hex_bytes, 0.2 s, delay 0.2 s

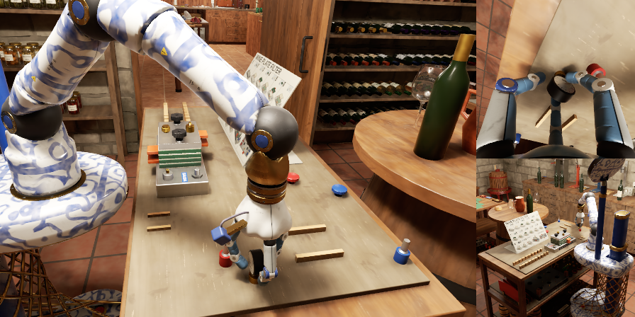R 54 424 429, 0 100 1, -21 -1 98, 38, tips 0 -27 147, 23 13 146, -23 14 147. Base. Camera 479, 2 45 89, 100 -4 0

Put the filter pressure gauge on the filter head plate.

800800804800800800D1A80081C8007E27F37FA8177F3801800800800
